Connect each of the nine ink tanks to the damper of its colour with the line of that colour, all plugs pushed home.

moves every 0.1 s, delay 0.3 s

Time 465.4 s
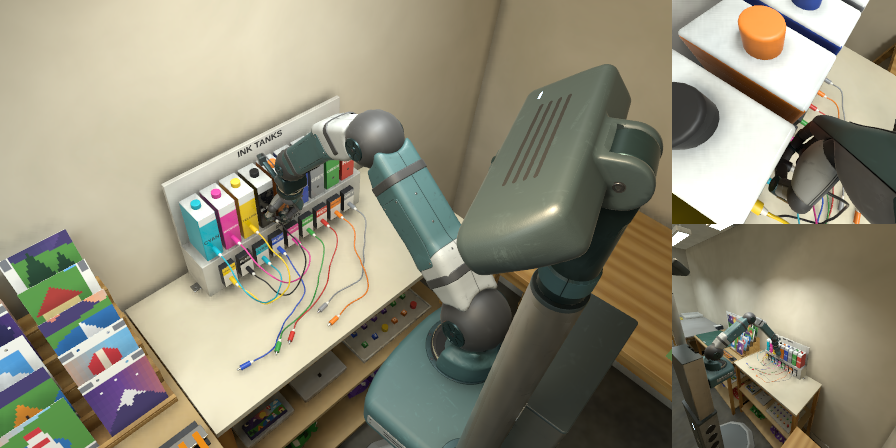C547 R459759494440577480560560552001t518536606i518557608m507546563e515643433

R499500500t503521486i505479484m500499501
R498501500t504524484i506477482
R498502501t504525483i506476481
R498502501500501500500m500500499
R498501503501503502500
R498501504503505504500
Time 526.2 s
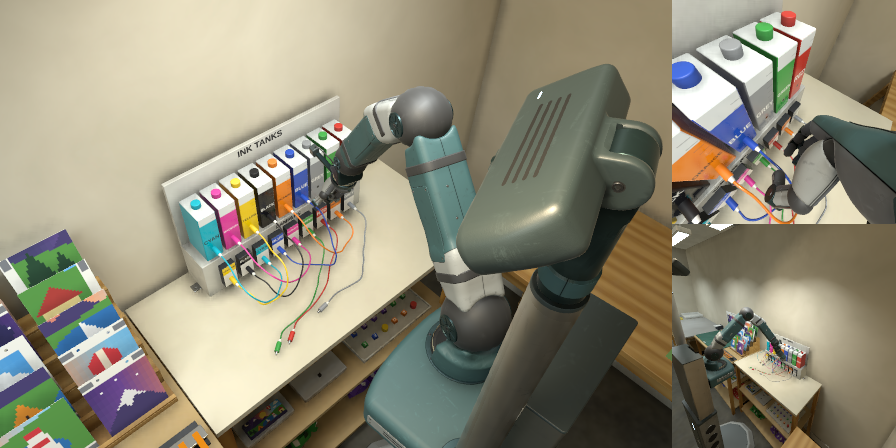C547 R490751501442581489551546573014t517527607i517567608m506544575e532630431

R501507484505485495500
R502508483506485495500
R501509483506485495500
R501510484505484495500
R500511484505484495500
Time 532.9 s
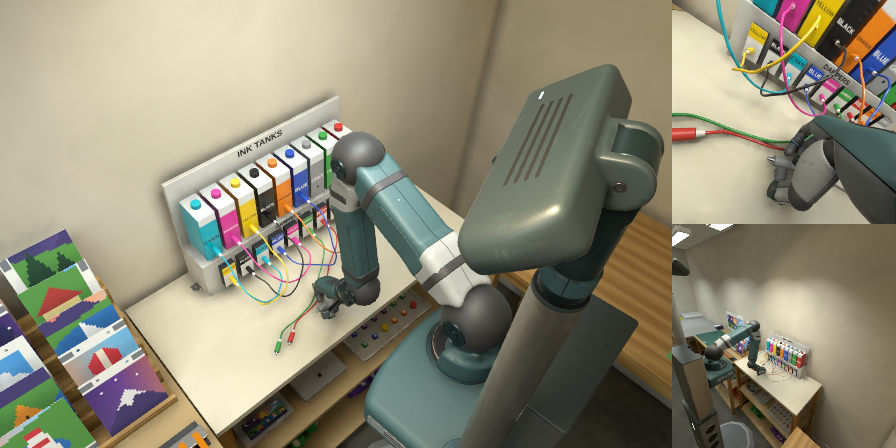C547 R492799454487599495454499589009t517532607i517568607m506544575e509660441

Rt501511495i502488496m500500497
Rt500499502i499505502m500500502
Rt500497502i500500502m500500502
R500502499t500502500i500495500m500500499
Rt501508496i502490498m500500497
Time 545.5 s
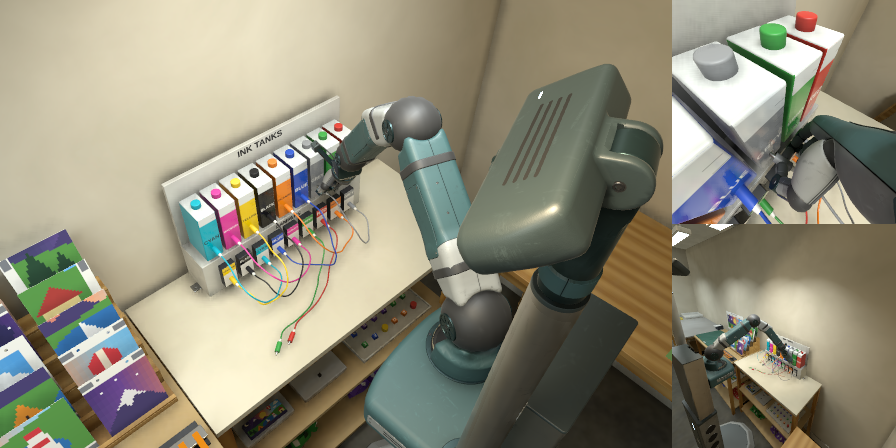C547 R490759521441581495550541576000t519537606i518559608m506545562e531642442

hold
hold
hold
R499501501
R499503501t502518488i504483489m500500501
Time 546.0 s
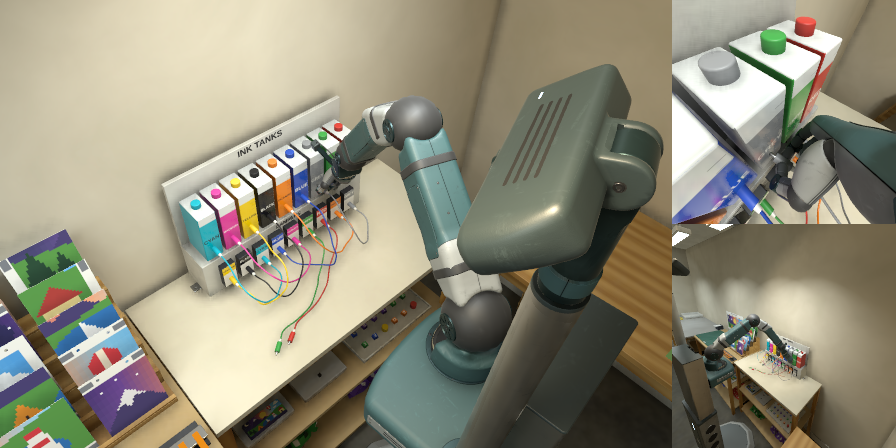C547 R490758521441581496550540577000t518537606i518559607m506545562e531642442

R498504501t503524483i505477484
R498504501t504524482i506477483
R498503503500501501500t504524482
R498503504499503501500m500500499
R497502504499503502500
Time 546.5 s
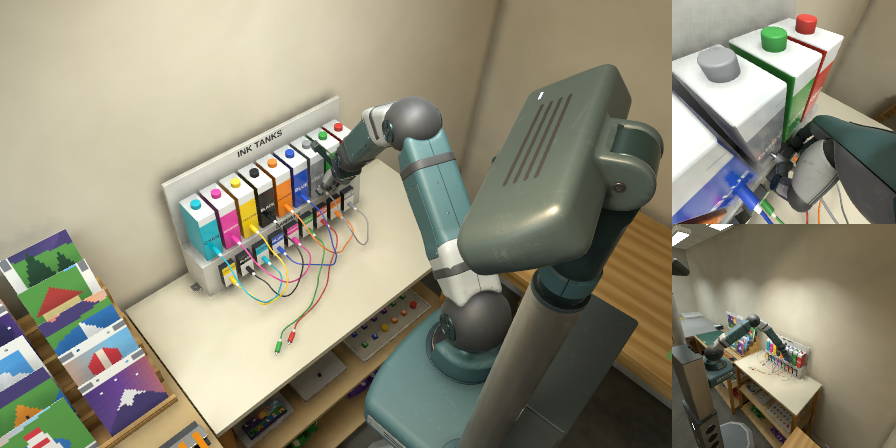C547 R490759521441581496550540577000t518538605i518559607m506545563e531643442

R495500504500503502500
R495499504500503502500
R496498505500502501500
hold
R497499504500501500500
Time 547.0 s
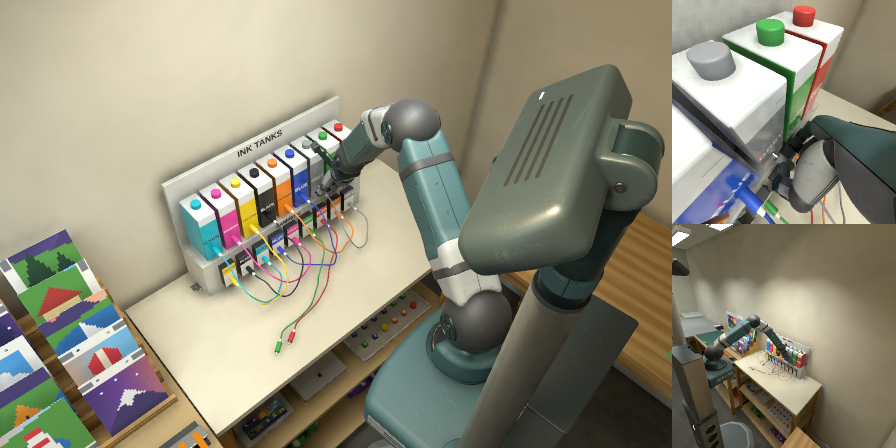C547 R489760521439579498552542574000t516539605i518559607m506545562e531644443

R497499504
hold
hold
hold
hold
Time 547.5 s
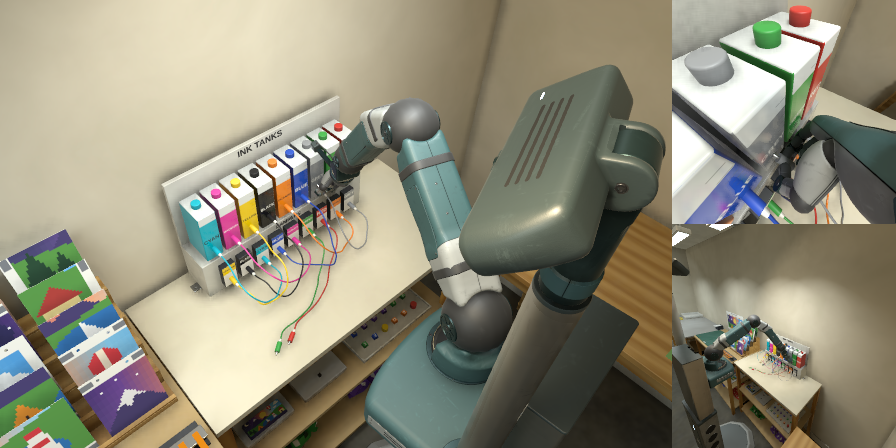C547 R489760522438578500553543573000t515539604i518559608m506545562e530644443

hold
R499500502t506518489i504481488
R499500501500500500500t502506497i501493497
R499501501t500499500i500501500
R500501500499500500500t500497500i500503500
R505502497495504500500t500497501i499503500
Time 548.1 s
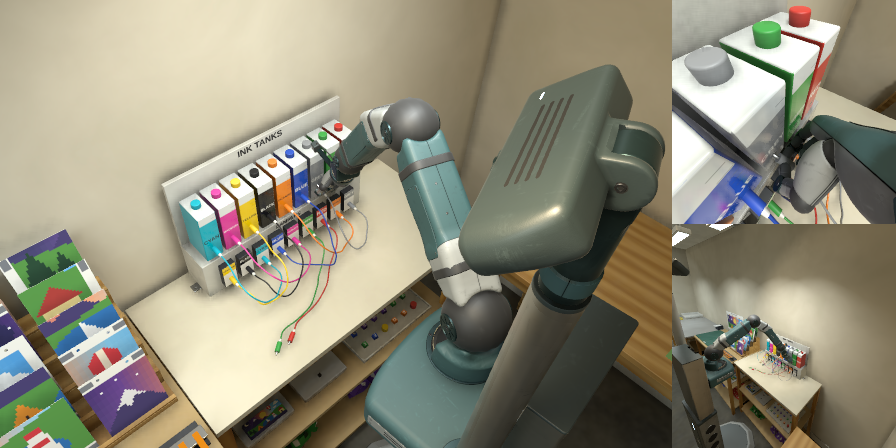C547 R489760522438578500553543573000t515539604i518559608m506545562e530644443

R510503493491509501500i500502499
R513503491490511501500t500498500m500500501
R512503491491511501500t502498500m500499505
R507502494494507500500t503497500m500498507
R503501498t503498501m500499509
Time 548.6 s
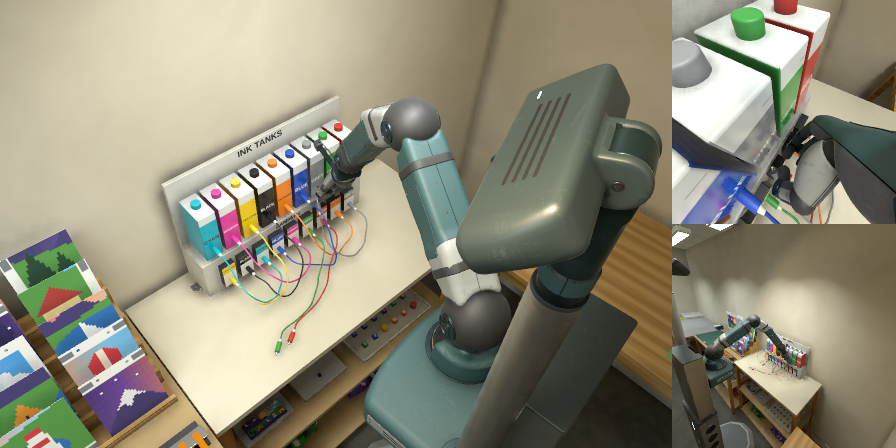C547 R491761520437577499559549564004t514535605i518562608m506545562e531643443

Rt502498501
Rm500501505
Rm500500502
hold
Rt500502500i500498500m500500501
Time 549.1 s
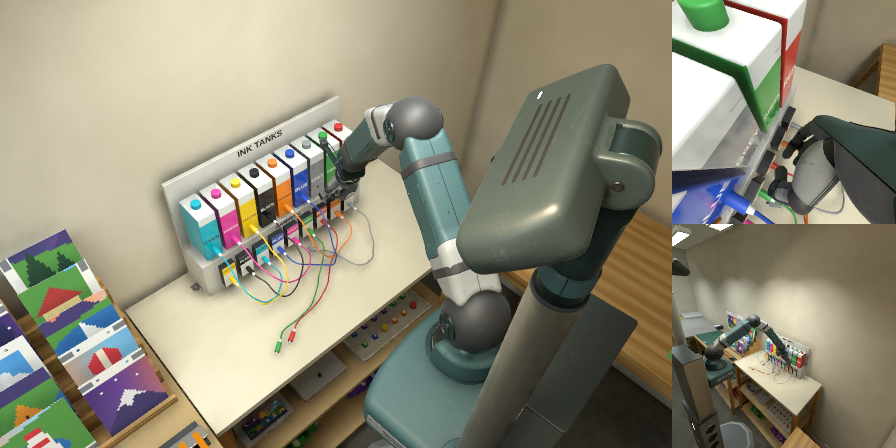C547 R494762518436577499564554555006t517532606i518563607m506543572e532643443

Rt500505500i500496500
hold
Ri500496500
Ri500496500
Ri500496500
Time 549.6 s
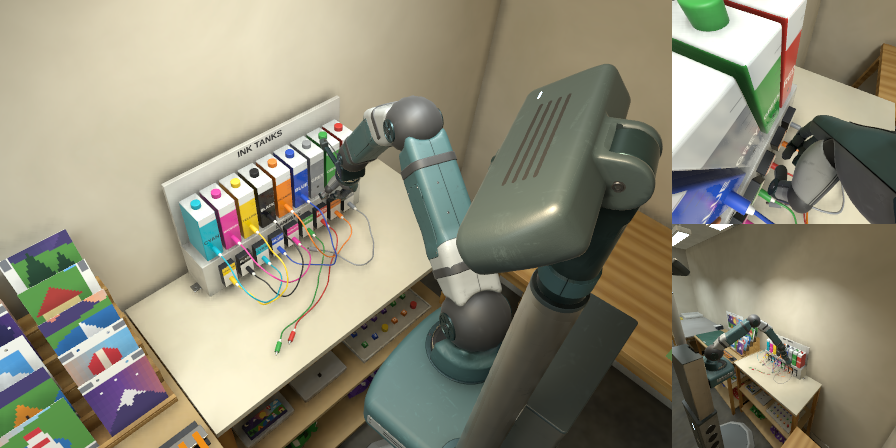C547 R494762518436577499564554555003t517534606i518561607m506543574e532643443

Rt500496500i500495500
Ri500495500
Ri500495500
Rt500502499i500499499
Rt500501500i500499500
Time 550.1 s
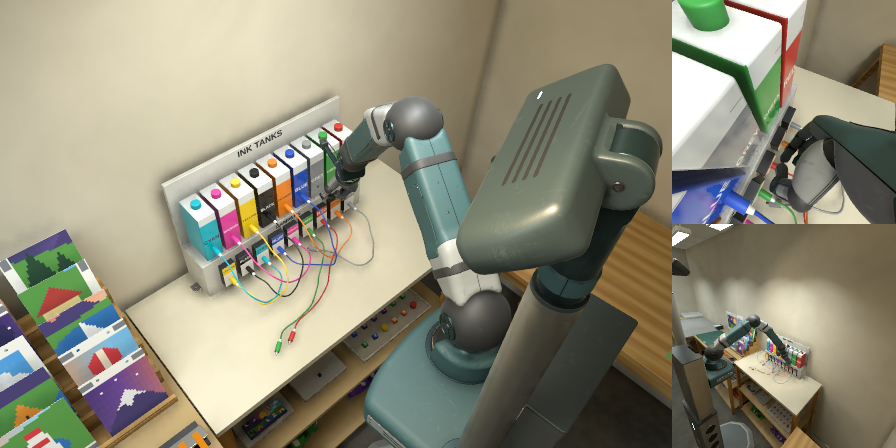C547 R494762518436577499564554555000t517535606i519555608m506543574e532643443

Rt500504500i500499500
Rt500504501
Rt500505501
Rt500504500
Rt500505500
Rt500501499i500498499
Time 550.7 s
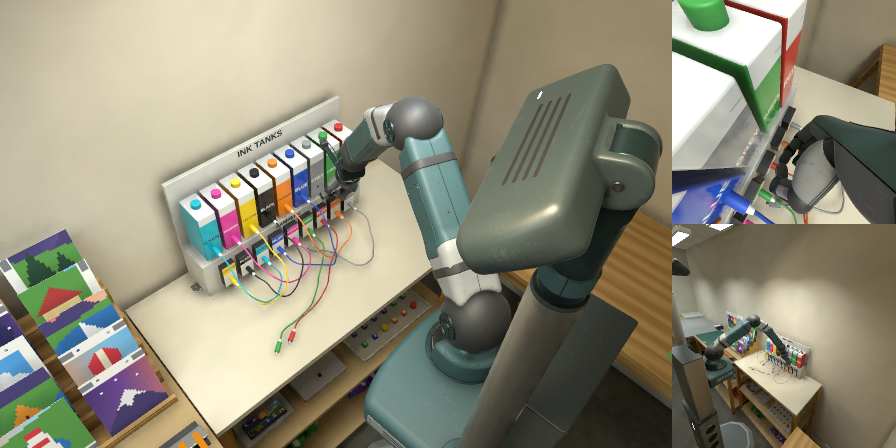C547 R494762518436577499564554555000t517536606i519552608m506543574e532643443

Rt501503497i501495497m500500497
Rt501501498i501497498
Rm500500497
R499498500m500500497
R498495501
R497494502i500498499m500500498
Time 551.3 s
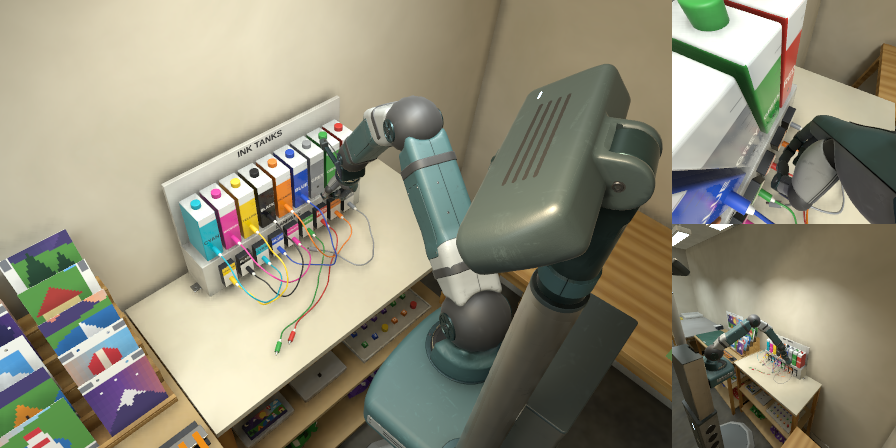C547 R494762518436577499564554555000t518539606i520551607m506543572e532643443

R497497503
R496499505500500500500
R495500505t500502499m500500499
R495500504i500499499
R496499504
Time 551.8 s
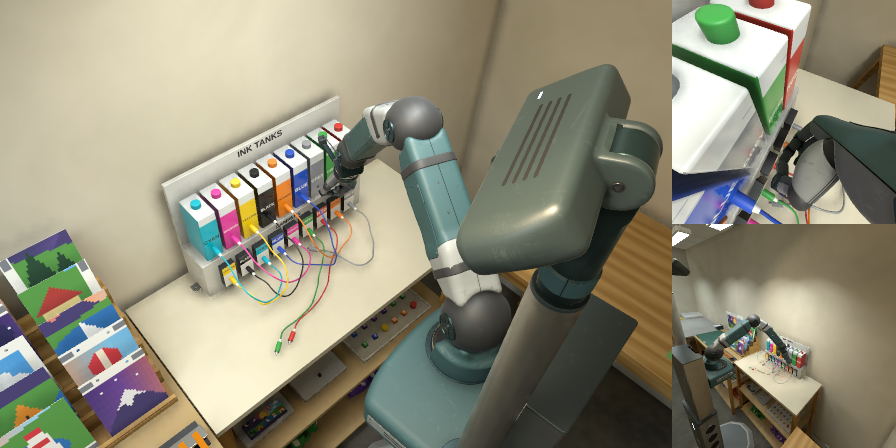C547 R493760519436577499564554555000t518539606i519551607m506543569e532642442

R496499505
R496499505
R497499503500500500500
hold
R500500500t500501499
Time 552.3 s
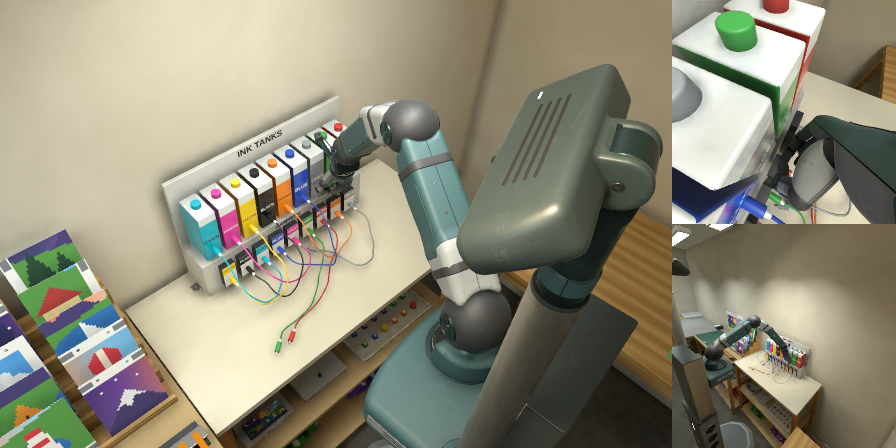C547 R490760521436577498564554555000t518539606i519551607m507543568e531644443

hold
hold
R503500498t500499500i500501500m500500501
R508499494t500494501i499509501m500500502
R514499489501500500500t499489501i498515501m500501504
R517499486503498499500t500488501i498515500
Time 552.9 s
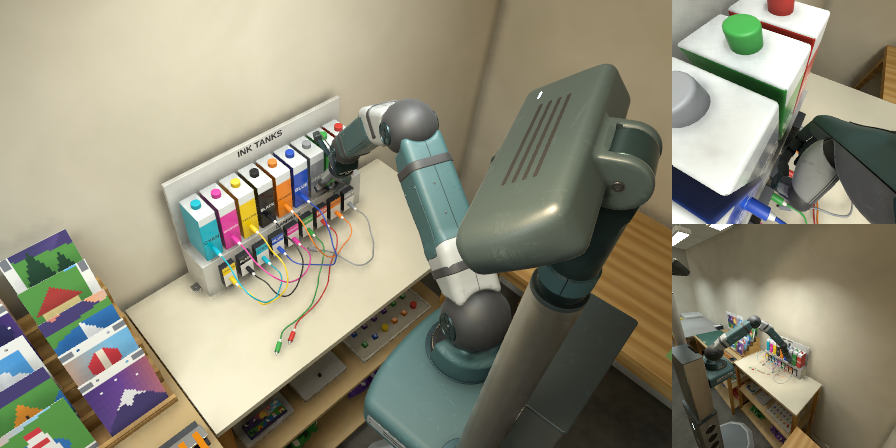C547 R490760522436577498564554555000t518539606i519551607m507543568e530645444

R518500483504495499500t500492501m500500502
R519501480505493498500t500496500m500499503
R519503480505492497500i500501500
R517505481506490497500t500500499i500499500
R514506483507489496500
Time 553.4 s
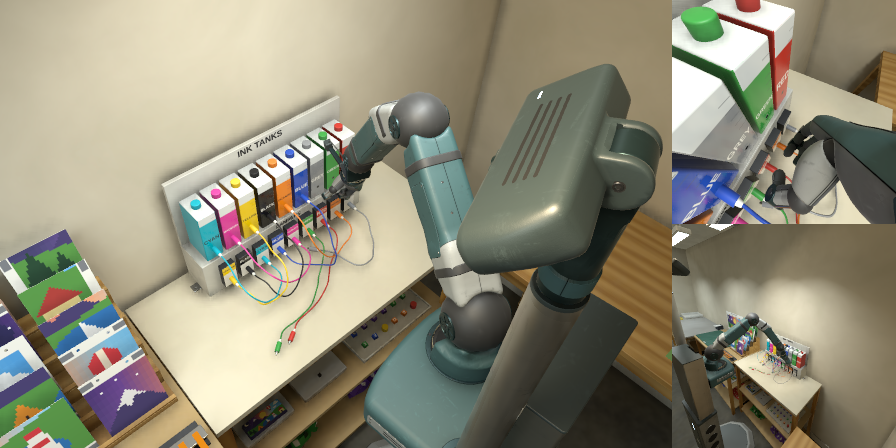C547 R498759514437578499562550561014t517527607i517567607m507544572e534639441

R513507484507489496500
R513507484507489495500
R513508485508489495500
R511509486508489495500
R510510485507489495500
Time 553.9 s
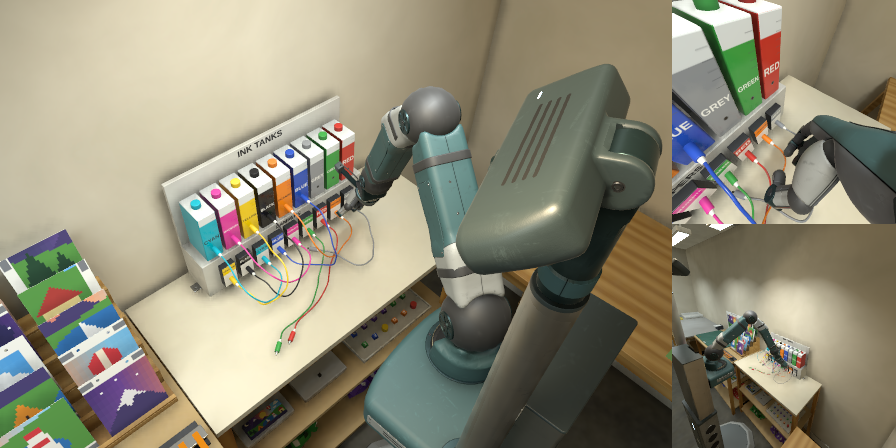C547 R507763505444582498551537577014t517527606i517567607m507543574e537635438

R508511485507489494500
R507512485507489494500
R506514485507490494500
R504515485507490494500
R503516485507489494500
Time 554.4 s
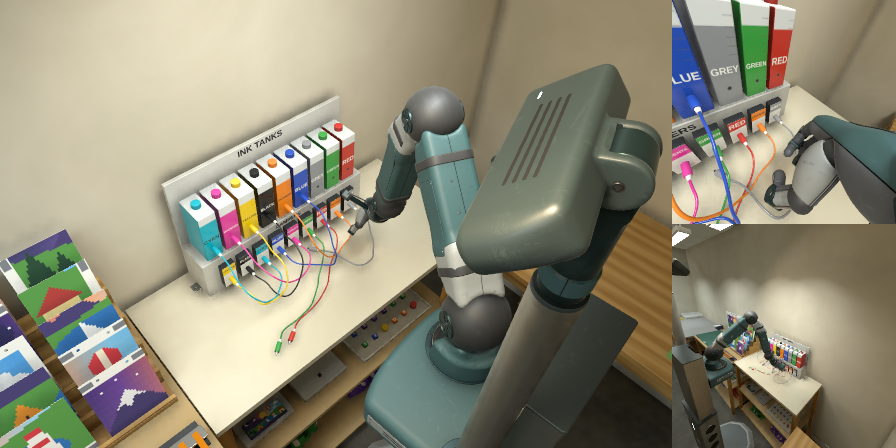C547 R513768496453588499536520591014t517527606i517567607m507543574e539635438

R501517485507490495500
R499521487506491496500
R498524490504493496500
R497524493503495497500
R497521495502496498500
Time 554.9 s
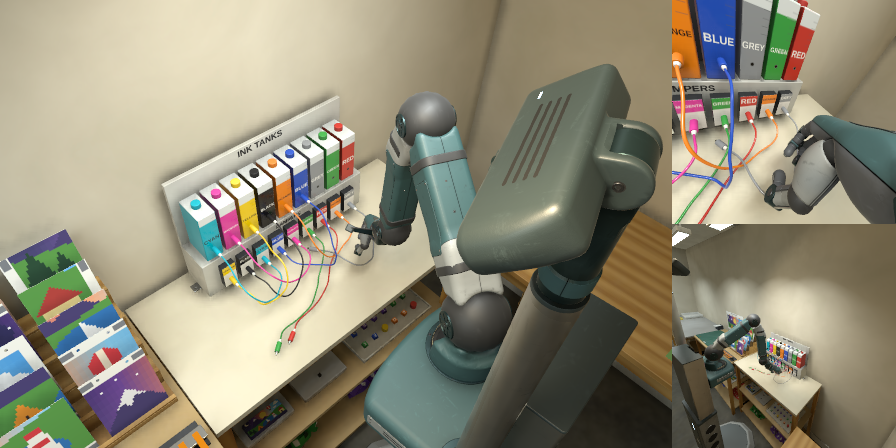C547 R515776489462592502520506598014t517527606i517567607m507543574e537641443

R497516496
R498512497500499500500
R499507499
R500503500
hold
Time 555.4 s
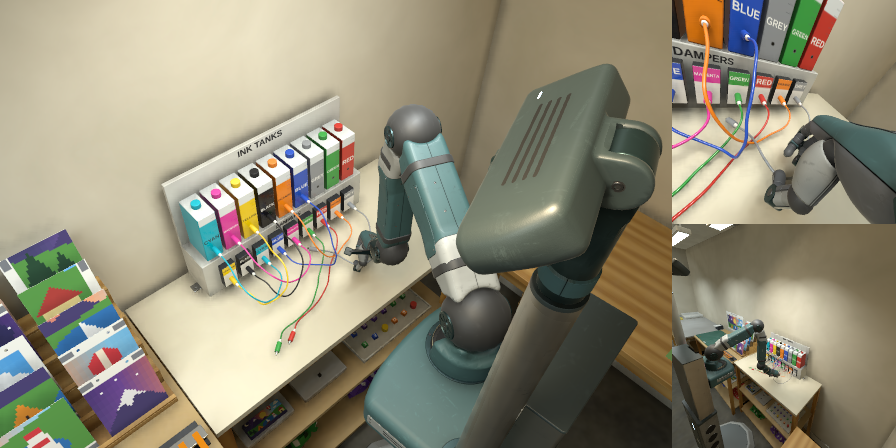C547 R513788485466594503511500599014t517527606i517567607m507543574e533651449

hold
R500504500
R500509501
R500510501
R500509500
R500507500
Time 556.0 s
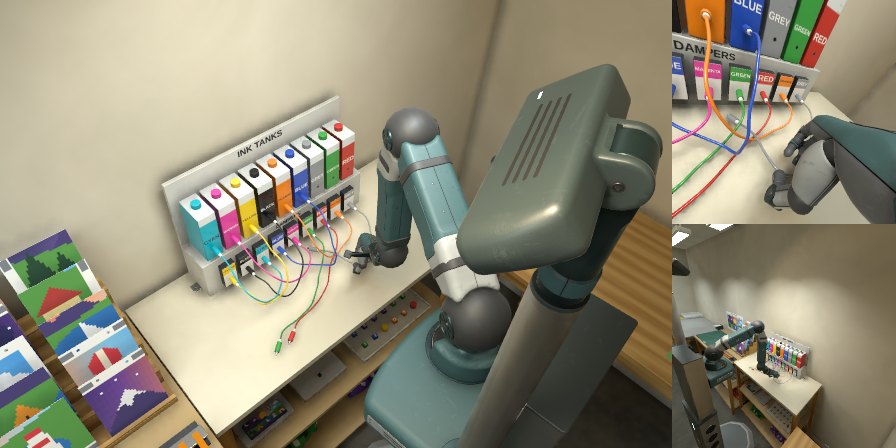C547 R513790485466594503511500599014t517527606i517567607m507543574e533654450

R500505500
hold
hold
hold
Rt500505500i500495500
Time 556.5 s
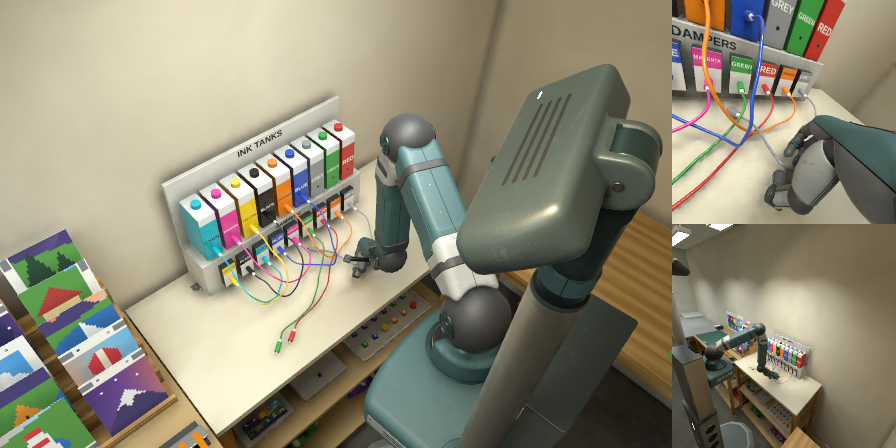C547 R513795485466594503511500599014t517527606i517567607m507543574e532658452

hold
hold
Ri500495500
Rt500501500i500495500
Rt500498500i501495500
Rt500496500i501495500
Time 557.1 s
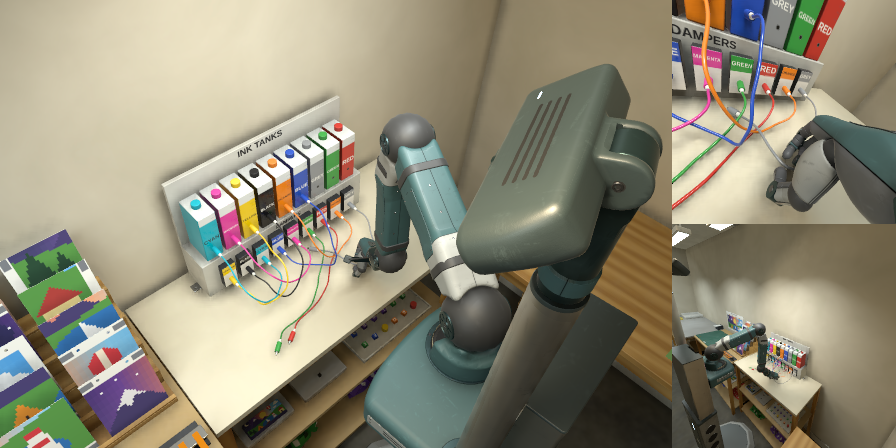C547 R513795485466594503511500599007t517531606i518562608m507543574e532658452

Ri501495500
Ri500495500
Ri500497500
Rt500504499i500498498m500500499
Rt500504500i500496499m500501500
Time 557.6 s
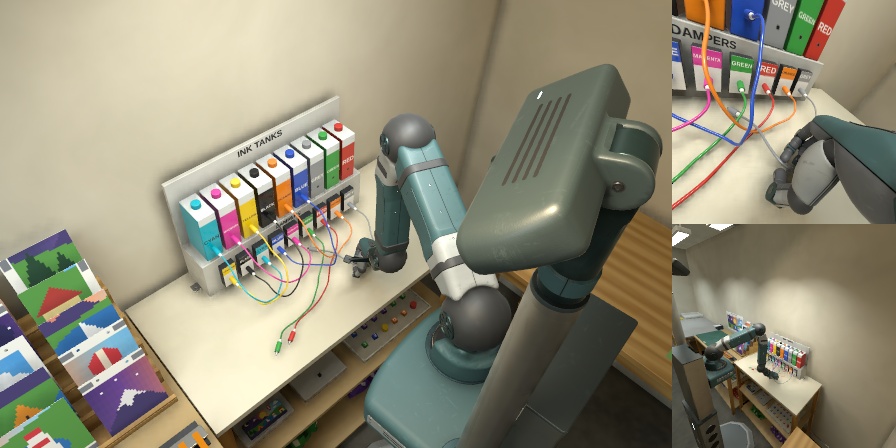C547 R513795485466594503511500599006t517529606i519555608m507543574e532658452

Rt500504500
Rt500504500i500497500
Rt500505500i500497499
Rt500505500
Rt500505500
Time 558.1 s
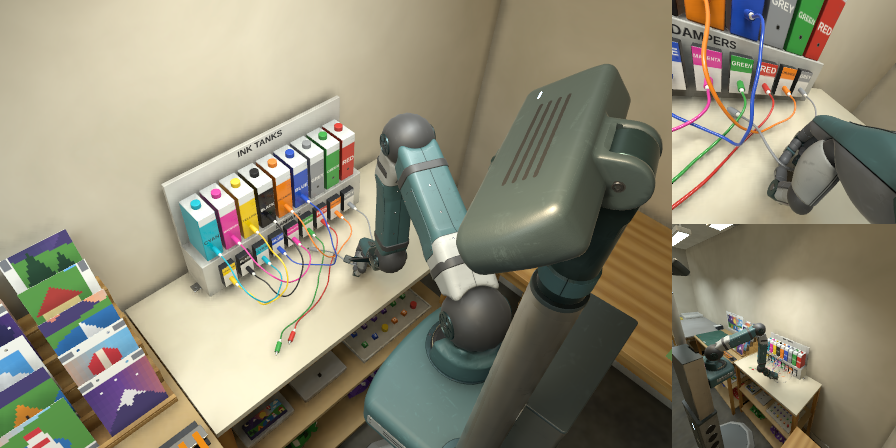C547 R513795485466594503511500599000t517532606i519550607m507544574e532658452

Rt500501500i500499500
Rt501505498i501495497m500500499
Rt502508495i502492494m500500497
Rt502511494i502489493
Rm500500497
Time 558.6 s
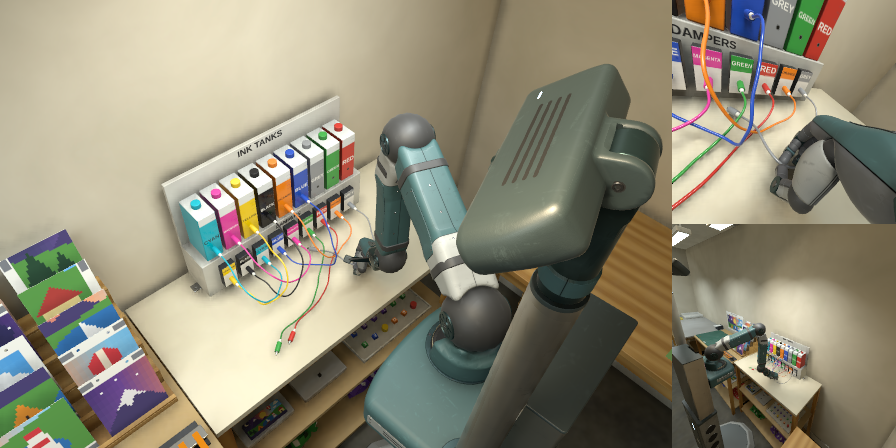C547 R513795485466594503511500599000t517535607i519551608m507544574e532658452

Ri502491494m500500497
Rt501511495i502491494m500500497
Rm500500497
Rm500500497
Rm500500497
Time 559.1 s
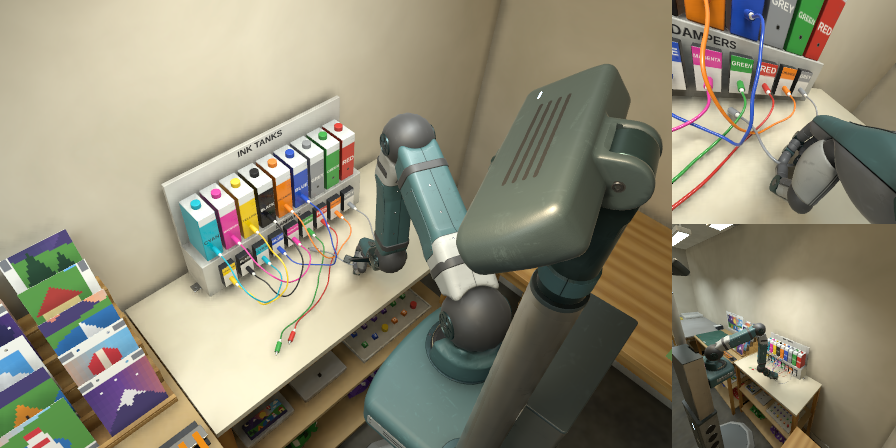C547 R513795485466594503511500599000t518536606i520549607m507544570e532658452

Rm500500497
Rm500500497
hold
Rm500501498
hold
hold
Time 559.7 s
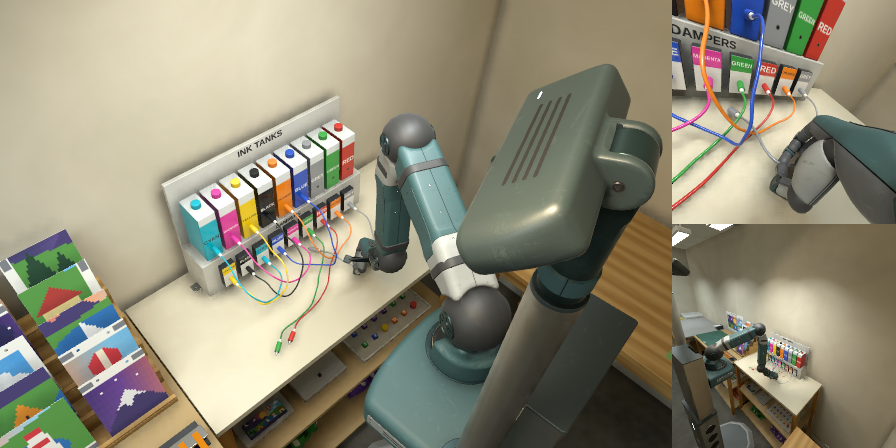C547 R513795485466594503511500599000t518537606i520549607m507544564e532658452

hold
R500499500
R500497500
R500494500
R499490501
R498487502
R498485502
R498485502
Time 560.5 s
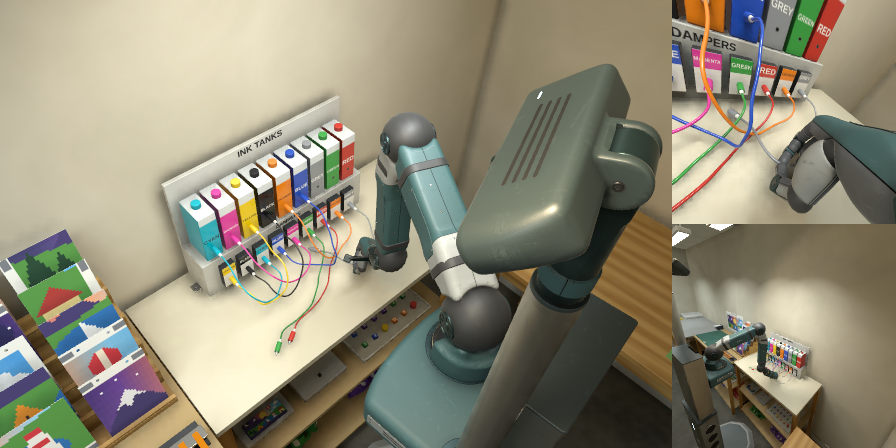C547 R513794485466594503511500599000t518537606i520549607m507545563e532657452

R499487501
R499491501
R499495501
hold
hold
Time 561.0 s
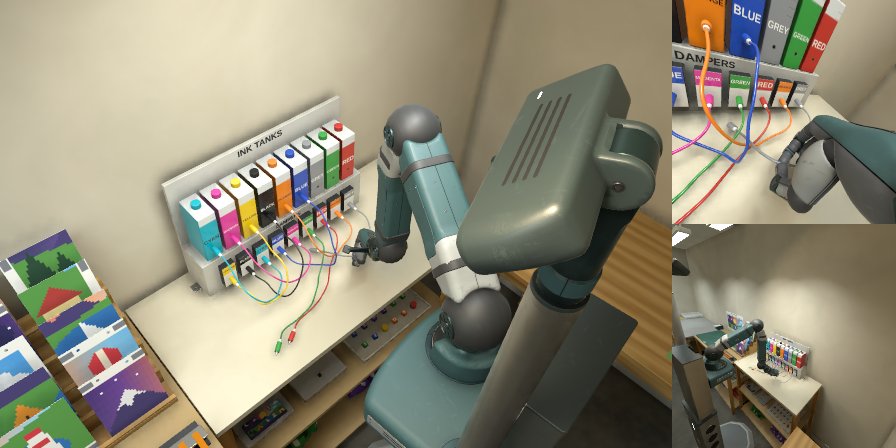C547 R513786486466594503511501599000t518537606i520549607m507545563e533650448

hold
R500497501501500500500
R501493502
R501488503
R501484505
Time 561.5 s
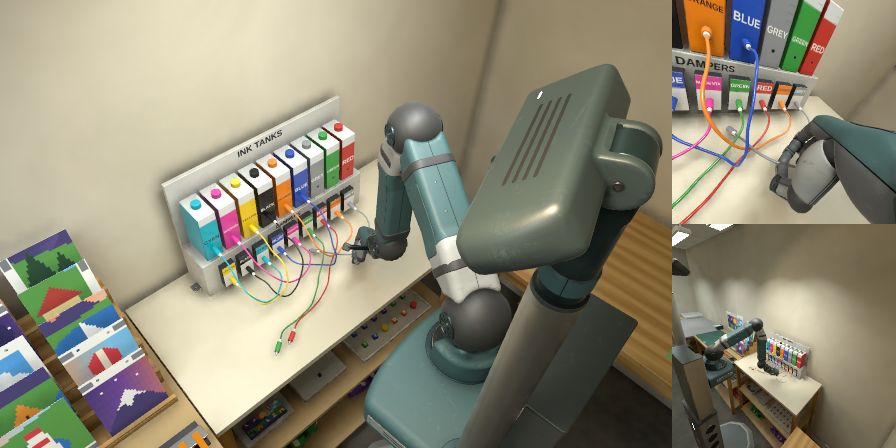C547 R512785486466594503511500599000t518537606i520549607m507545563e533649448

R501481506
R501478507
R500476507500501500500
R500476507
R500476508
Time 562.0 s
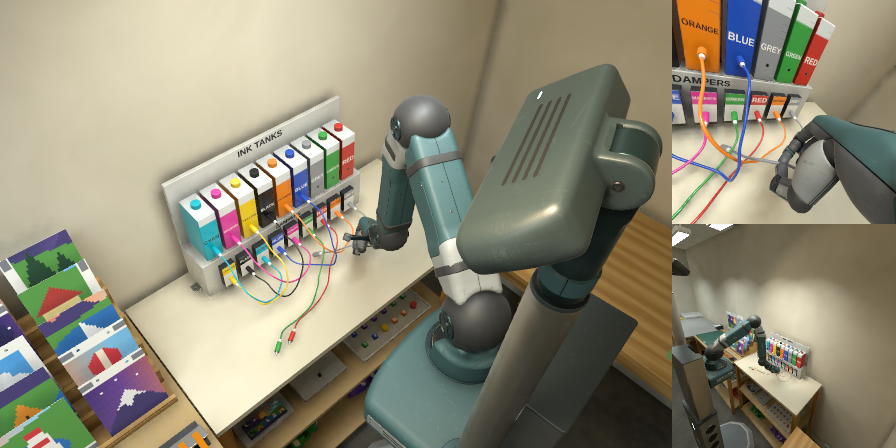C547 R513777489466594504511500599000t518537606i520549607m507545563e535643444

R500476508
R500475507
R500475507500501500500
R499475508
R499475508
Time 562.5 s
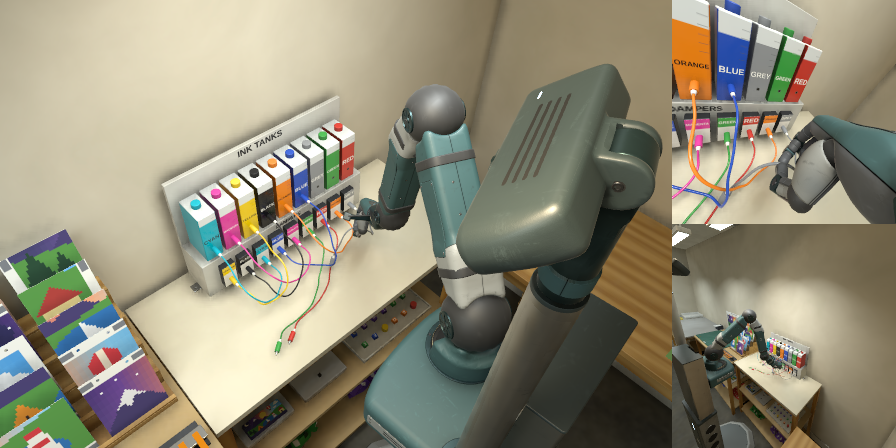C547 R513763493466594505512499599000t518537606i520549607m507545563e538633436

R499478507
R499482505
R500487504
R500492503
R500496501
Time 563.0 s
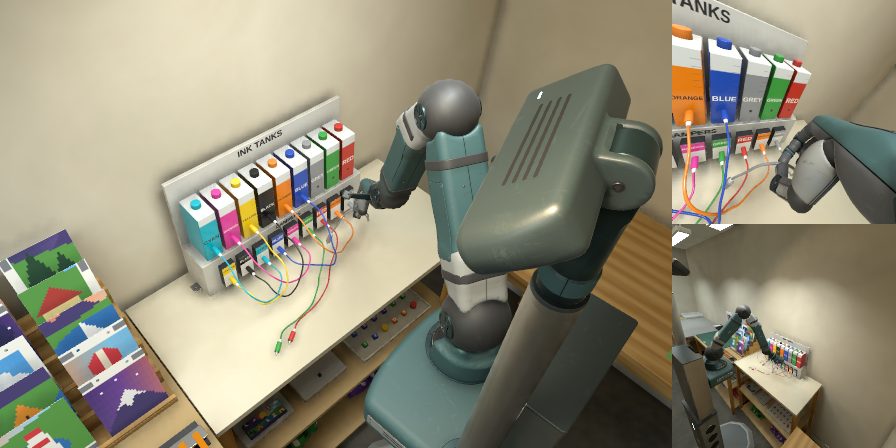C547 R513751497466594505513500599000t518537606i520549607m507545563e542625427

hold
hold
R500500500
hold
hold
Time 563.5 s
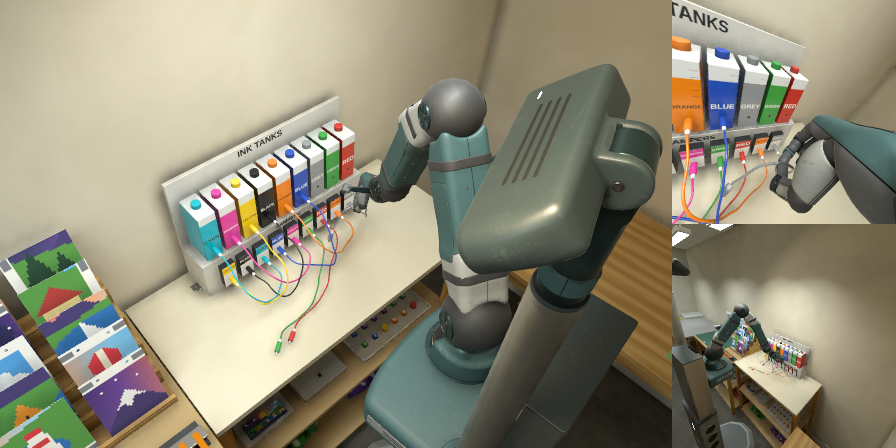C547 R513747498466594505513499599000t518537606i520549607m507545563e543623425

hold
R503500500
R508500499499500499500
R512500499499500498500
R515501498500500497500
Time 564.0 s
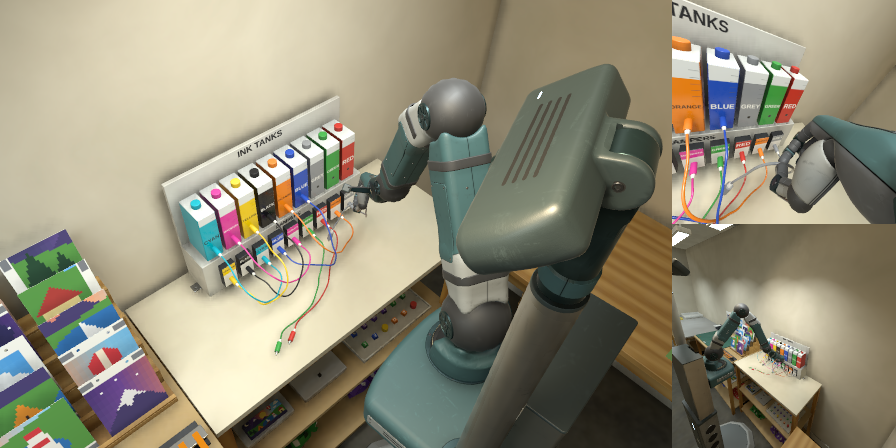C547 R513747498466594505513500599000t518537606i520549607m507545563e542623425

R517504496500500497500
R518506493499499496500
R517509489499498495500
R514513486500497495500
R512518486500496495500
